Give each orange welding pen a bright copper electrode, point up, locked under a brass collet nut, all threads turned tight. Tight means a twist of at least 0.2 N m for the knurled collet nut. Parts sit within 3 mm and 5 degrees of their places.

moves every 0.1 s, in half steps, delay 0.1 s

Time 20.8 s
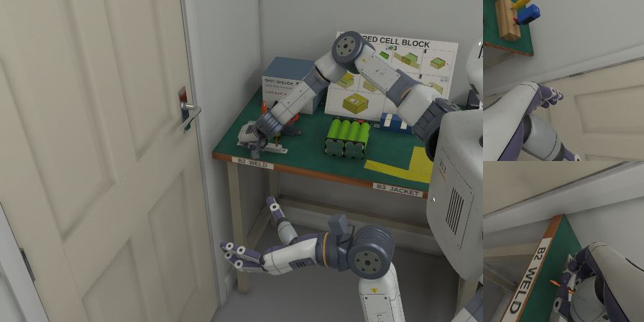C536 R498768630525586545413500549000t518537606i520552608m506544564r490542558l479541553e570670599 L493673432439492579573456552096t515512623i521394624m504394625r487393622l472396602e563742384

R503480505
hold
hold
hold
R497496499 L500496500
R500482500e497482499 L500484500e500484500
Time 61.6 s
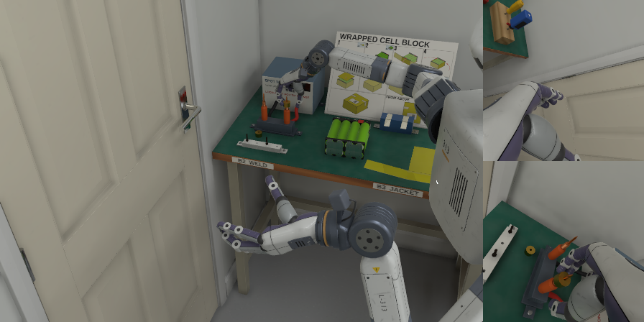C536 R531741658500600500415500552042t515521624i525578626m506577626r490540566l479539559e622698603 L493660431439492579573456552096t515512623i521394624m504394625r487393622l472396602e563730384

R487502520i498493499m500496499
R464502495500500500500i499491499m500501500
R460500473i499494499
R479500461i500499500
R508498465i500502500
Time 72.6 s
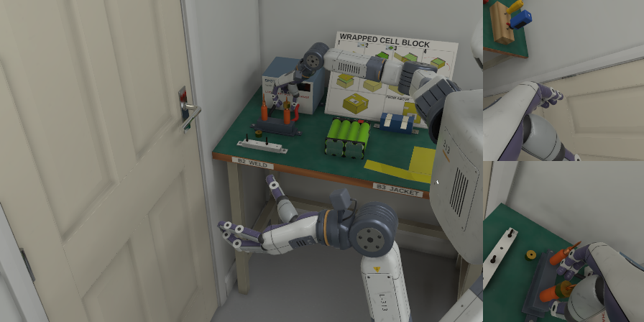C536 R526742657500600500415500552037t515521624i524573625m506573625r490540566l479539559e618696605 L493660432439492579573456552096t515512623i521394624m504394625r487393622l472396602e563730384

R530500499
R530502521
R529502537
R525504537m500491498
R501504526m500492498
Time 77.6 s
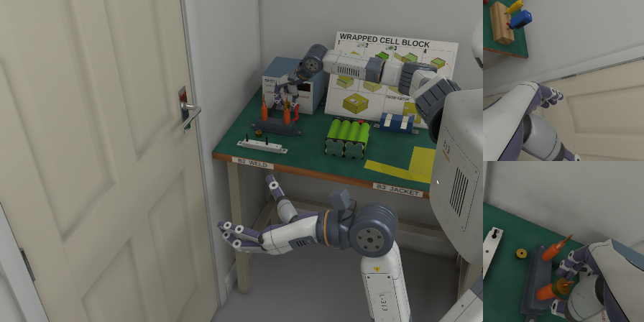C536 R527744660500600500427500568032t515523624i524570626m507570625r490540566l479539559e618697604 L493660431439492579573456552096t515512623i521394624m504394625r487393622l472396602e563730384

hold
hold
hold
Rt500511500i500488500m500488500
hold
Rt500503499i500497499m500498499
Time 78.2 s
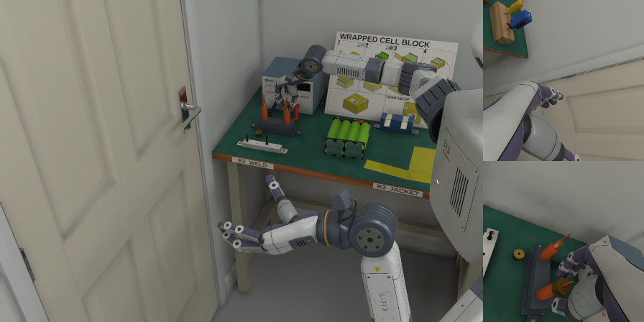C536 R527744659500600500430500571021t515528624i524564626m507564626r490540566l479539559e618697604 L493660432439492579573456552096t515512623i521394624m504394625r487393622l472396602e563730384

Rt501512496i499495497m499496497r500500498l500500499
Rt503524491i498490496m499491495r500500497l500500497
Rt503531488i498485495m499487494l501500497
R498498501500510500500r500500497
R498498501500526500500t503530488i497485495m500486494r500500497l501501498e495488504
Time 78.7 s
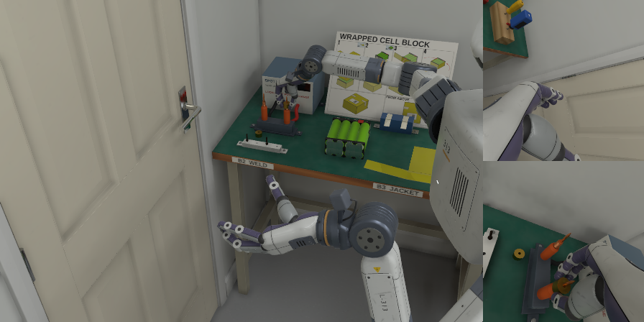C536 R527744659500600500430500571016t515531624i524562625m506562624r491540563l479539557e618697604 L493660431439492579573456552096t515512623i521394624m504394625r487393622l472396602e563730384

R498498501502538499500l500500498
R499500503502542499500t505530487r500500497l500500498
R501500502500542500500l500500498
R501500502500542500500r500500497l500501498
R501500502500544500500
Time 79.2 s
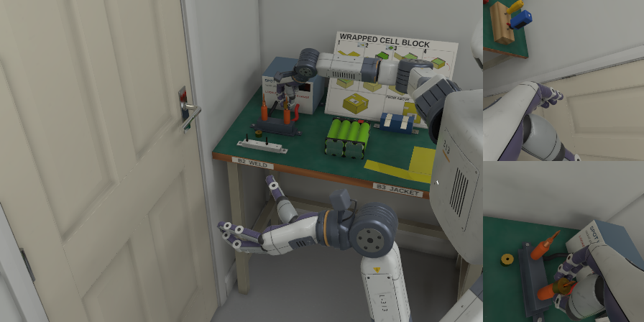C536 R527744659500600500456500590016t512531624i524561625m507563625r491540559l479540553e616695605 L493660431439492579573456552096t515512623i521394624m504394625r487393622l472396602e563730384

R501500502499544498500t509530488r499501498l500501498
R501500502499544498500
R503500501499542498500e469466509
R503500501502542499500t511530487m498485493r500502499l500501499
R503500501500542500500
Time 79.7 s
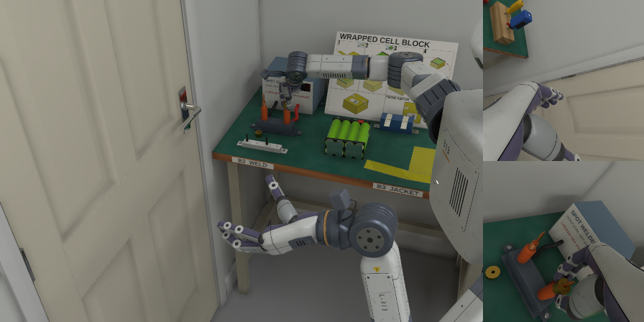C536 R527744659500600500491500600015t510531623i524560625m507563625r490541557l478541551e609690607 L493660431439492579573456552096t515512623i521394624m504394625r487393622l472396602e563730384

R503500501500536500500
Rt512530487r500501500
hold
hold
R503500501499510498500t514530487
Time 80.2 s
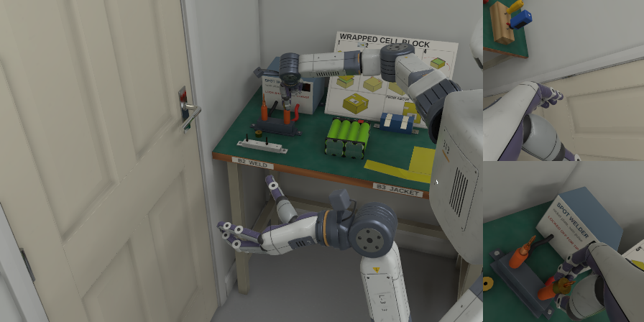C536 R527744659500600501510500600015t510532623i524560625m506563625r490543556l478542551e604684608 L493660431439492579573456552096t515512623i521394624m504394625r487393622l472396602e563730384

R503500501499518498500
hold
R503498501500508500500
Rt515530487i497486494
hold
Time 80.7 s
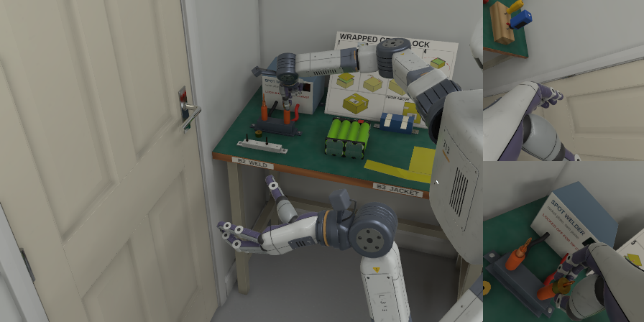C536 R527744659500600501517499598015t511532623i524561625m505562624r490543556l478542551e601680608 L493660431439492579573456552096t515512623i521394624m504394625r487393622l472396602e563730384

Rt515531486i496485494m500487494
R500500500498504501500
R500500500498514501500
R501500502500516500500
Rt515531486i497483493m500489495
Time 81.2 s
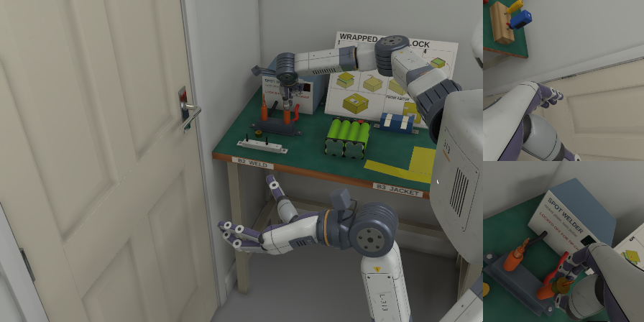C536 R528744659500600500523500597015t513531624i523562625m505559624r490543556l478542551e600679608 L493660431439492579574456552096t515512623i521394624m504394625r487393622l472396602e563730384

hold
hold
hold
R498502501500500500500m500491496
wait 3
Rt509520493i499489496m500495498
Rt502503500i500498500m500499500
Rt500498500i500502500m500502500
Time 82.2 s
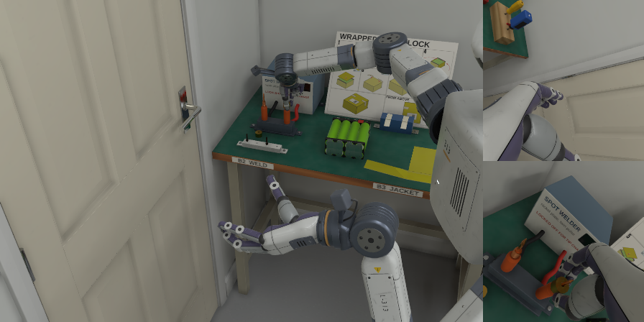C536 R528744659500600501525499597015t513531624i523563625m506559624r490543556l478542551e598676608 L493660431439492579573456552096t515512623i521394624m504394625r487393622l472396602e563730384

R498502501t501497500i499504500m500504500
Rt502493500i499508500m500508500r500499501l500499501
Rt502492500i500507500m500510501r500498504
Rt502494500i501504500l501498505
Rt501498500m501503501r500499507l500499504
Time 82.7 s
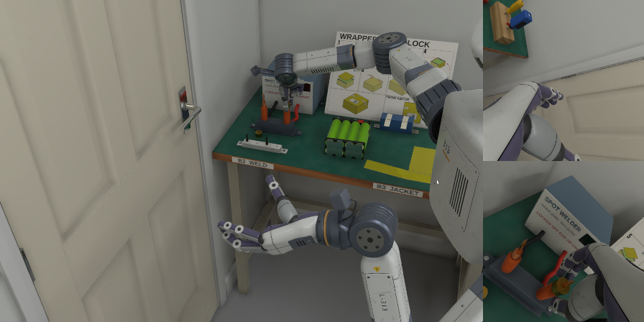C536 R528744660500600500525499597031t514523624i522570625m506568624r490542558l478541551e598676608 L493660432439492579573456552096t515512623i521394624m504394625r487393622l472396602e563730384

Rt500501500l501499506
Rr500500504
Rt500501500r500500502l501499503
hold
Rl500500501
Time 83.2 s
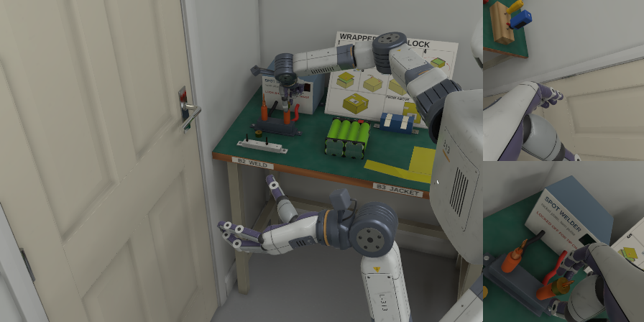C536 R528744659500600500525500597034t515522624i523571625m507571625r490540566l479539559e598676608 L493660432439492579573456552096t515512623i521394624m504394625r487393622l472396602e563730384

R500498500t500499500i500502500m500502500
R500482500
R498462501i500501500
R493448499501490497500
R486444498503480496500
R479454497502470495500
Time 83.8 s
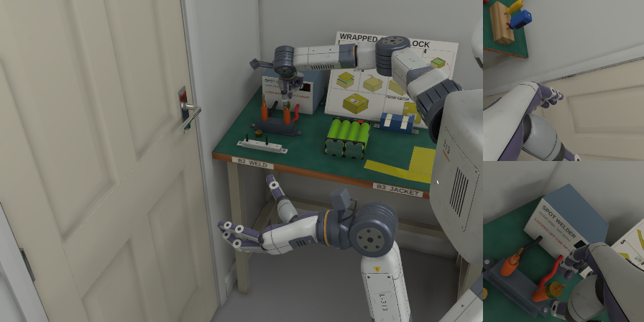C536 R527736659501600501521499598037t515521624i523573625m507573625r490540566l479539560e600679608 L493660432439492579573456552096t515512623i521394624m504394625r487393622l472396602e563730384

R474470497502464495500
R473484495502462495500
R474490493502462495500
R473492495502462495500
R473492495502460495500
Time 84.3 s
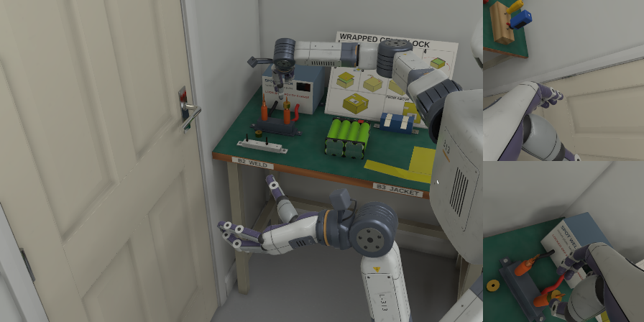C536 R521730658505600503491497600037t515521624i523573625m507573625r490540566l479539560e601681608 L493660432439492579573456552096t515512623i521394624m504394625r487393622l472396602e563730384

R473496495504460494500
R474500493505462496500
R472502493503462496500
R473504495502462495500
R473506495502462495500
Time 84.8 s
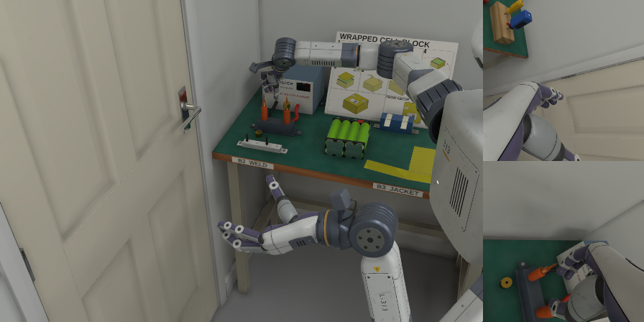C536 R515730657508599508461496592037t515521624i523573625m507573625r490540566l479539560e601681608 L493660432439492579573456552096t515512623i521394624m504394625r487393622l472396602e563730384

R473510495502462495500
R475514494502462495500
R475516494502462495500
R472522493502462495500
R473528495502462495500
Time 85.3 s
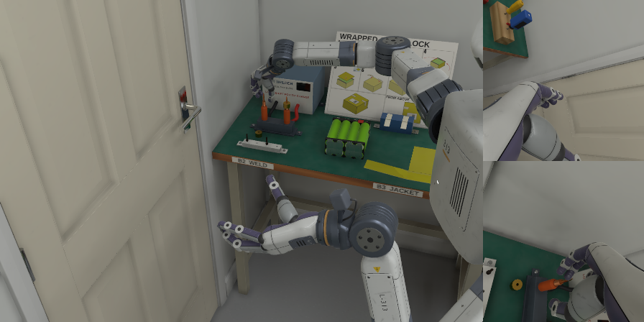C536 R508733656510599513430498572037t515521624i523573625m507573625r490540566l479539560e600679608 L493660432439492579573456552096t515512623i521394624m504394625r487393622l472396602e563730384

R475544494502462495500
R478558495503464496500e456446497
R483568497501474497500e448452489
R488574499500484500500
R493572499500492500500
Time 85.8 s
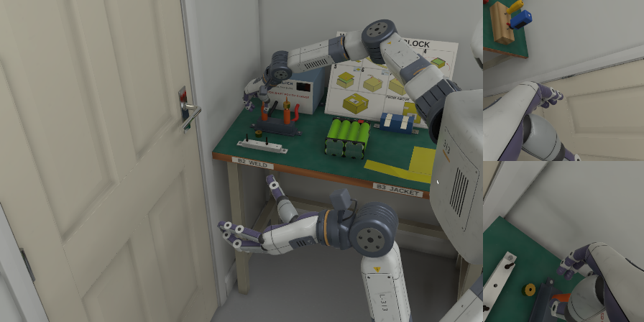C536 R502746655510598517413500549037t515521624i523573625m507573625r490540566l479539560e591667607 L493660431439492579573456552096t515512623i521394624m504394625r487393622l472396602e563730384

R497568499
R499560498
R503550501e456500483
R501530502
hold
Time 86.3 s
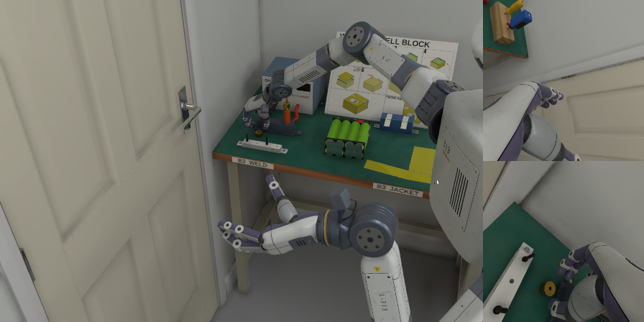C536 R502761655510598518412500547037t515521624i523573625m507573625r490540566l479539560e578666603 L493660432439492579573456552096t515512623i521394624m504394625r487393622l472396602e563730384

hold
hold
hold
R500514491497498499500e471486485
R502516495498500501500e445476473
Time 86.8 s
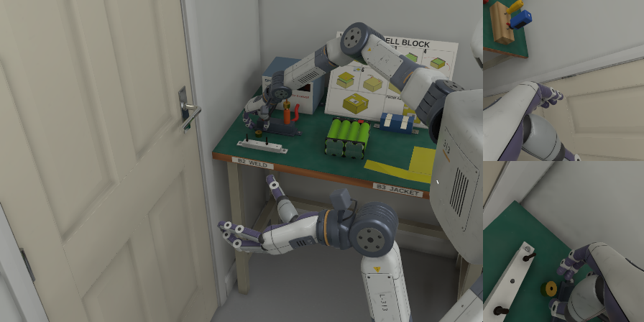C536 R502762655509598517412500547037t515521624i523573625m507573625r490540566l479539560e576666603 L493660432439492579573456552096t515512623i521394624m504394625r487393622l472396602e563730384

R499508503e454478473
R501500506503502501500e477492489
R501500502e496498497
hold
hold
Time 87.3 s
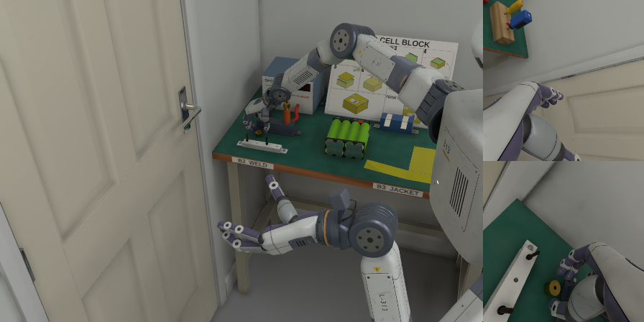C536 R502763655509598518412500547037t515521624i523573625m507573625r490540566l479539560e568662599 L493660432439492579573456552096t515512623i521394624m504394625r487393622l472396602e563730384

hold
hold
hold
hold
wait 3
R500504500 L500504500
